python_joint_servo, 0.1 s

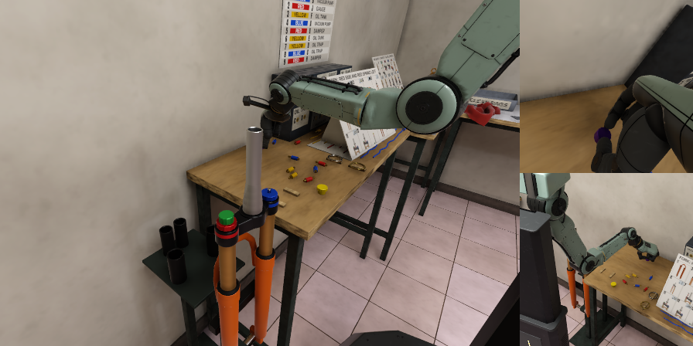R joints 19 16 76 -26 -62 57, 644 -256 253, 14 3 -99, 40 -92 3, 8, tips 23 36 129, 25 72 131, 8 54 76, -14 52 67. Torso joints 785. Base. Camera 300 551 622, 35 -80 -48, -91 -42 3
arm.servo_j([0.326, 0.281, 1.326, -0.458, -1.077, 0.992])
arm.gripper.move(0.008)
arm.move_thumb(0.023, 0.036, 0.129)
arm.move_index(0.025, 0.072, 0.131)
arm.move_middle(0.008, 0.054, 0.076)
arm.move_ring(-0.014, 0.052, 0.067)
torso.move(0.785)
base.move(0.000, 0.000, 0.000)

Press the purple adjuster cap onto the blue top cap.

arm.servo_j([0.245, 0.193, 1.487, -0.477, -1.183, 1.031])
arm.gripper.move(0.000)
arm.move_thumb(0.023, 0.045, 0.125)
arm.move_index(0.026, 0.064, 0.126)
